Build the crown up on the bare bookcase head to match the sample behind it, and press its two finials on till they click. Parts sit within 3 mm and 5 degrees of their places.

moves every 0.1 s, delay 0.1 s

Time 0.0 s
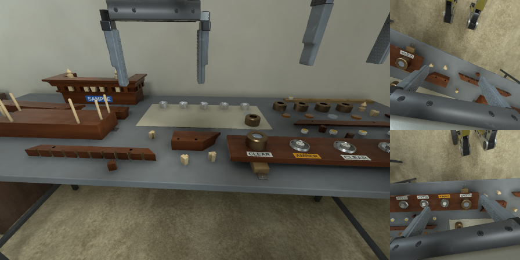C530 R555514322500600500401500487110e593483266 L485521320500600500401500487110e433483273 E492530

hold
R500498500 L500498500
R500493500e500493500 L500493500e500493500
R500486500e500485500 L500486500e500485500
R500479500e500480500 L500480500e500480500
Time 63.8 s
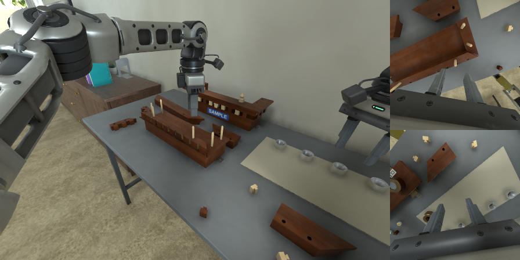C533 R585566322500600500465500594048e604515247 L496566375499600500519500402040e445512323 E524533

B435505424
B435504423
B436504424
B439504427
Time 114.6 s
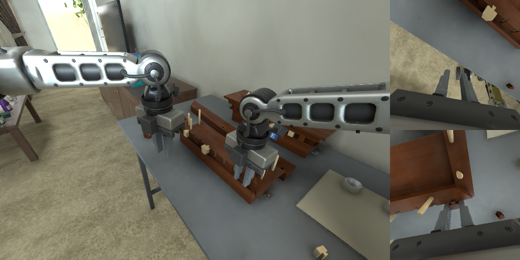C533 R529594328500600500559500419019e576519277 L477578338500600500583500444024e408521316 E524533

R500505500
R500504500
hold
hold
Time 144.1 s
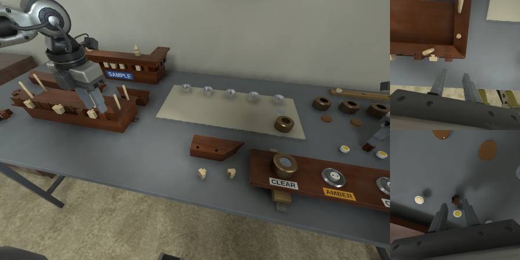C546 R635602333500600501595500531033e614536265 L434579341500600501591501458035e384524289 E512546

R501513500499514500500 L547508480499511499500
R500514500500507500500 L546509481499511499500e519491519
R500514500500503500500 L546510481500510500500e522491521
R500511500 L545510481500510500500e524495522
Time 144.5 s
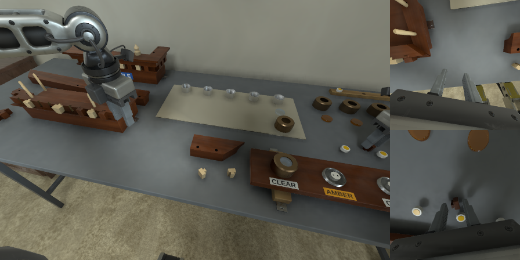C546 R635608333500600500598500517033e612538266 L455582332500600501583501444035e392520297 E512546

R500507500500500500467 L544512481499510499500e527497523
L543512482499510500500
R500501500 L543512482500510500500
L543514482500510499500
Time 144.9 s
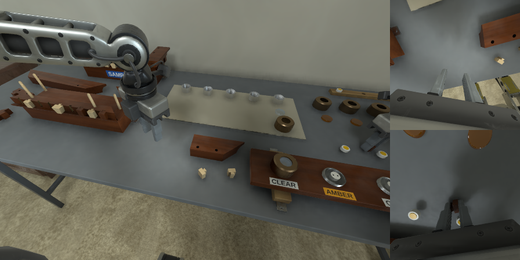C546 R635610333500600500599500517016e612539267 L474588324499600500573501432035e405519308 E512546

L543515482500510499500
L543515482500510500500e541501518
Re499496501 L542516483500509500500
L538515485500508500500
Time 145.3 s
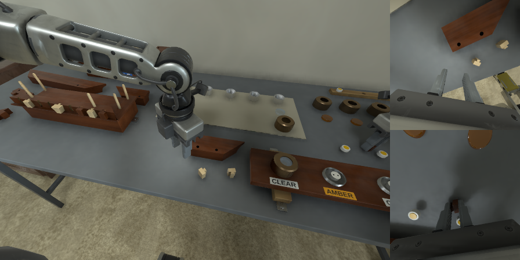C546 R635610333500600500599500517016e612539267 L493594316499600500562501422035e424520316 E512546

L532513487500507499500
L523509490500505499500
L514505494500504500500
L507503497
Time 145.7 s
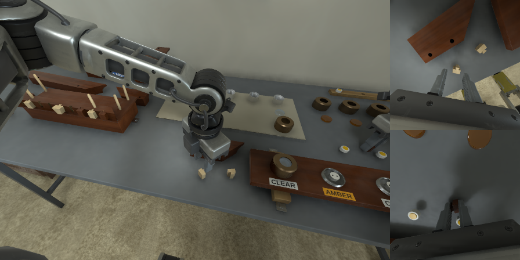C546 R635610334500600500599500517016e612539267 L504599312500600500555501416035e435523319 E512546

hold
hold
hold
R499498500
R498495500
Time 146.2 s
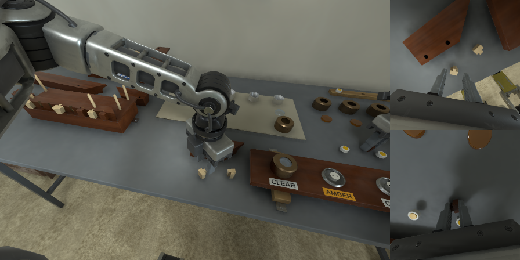C546 R635610333500600500598500517016e612539267 L504599311500600500555501416035e436523319 E512546

R494492501
R489492503
R486496503
R485500503
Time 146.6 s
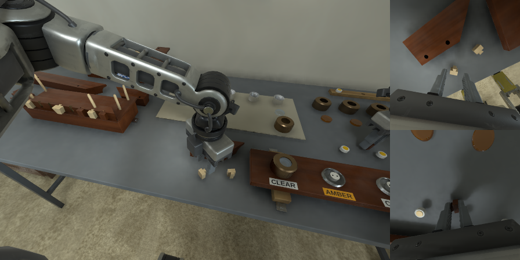C546 R631607334500600500598500517016e613537266 L504599311500600500555501416035e436523319 E512546

R488504503
R491506502
R495506501
R498505500
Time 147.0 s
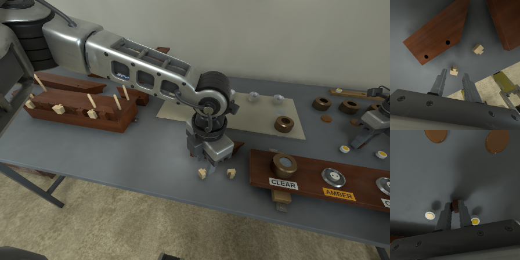C546 R626609335500600500598500517016e612537267 L504599311500600500555501416035e436523319 E512546

R500503500
hold
hold
hold
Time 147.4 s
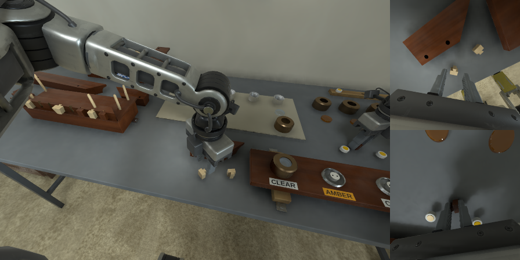C546 R626610335500600500598500517016e612538267 L504599311500600500555501416035e436523319 E512546

R500500500500499500515 L497502498
R500499500 L494506497
R500496500 L492513496
R500492500 L493518496
R500488500500497500500 L495519497
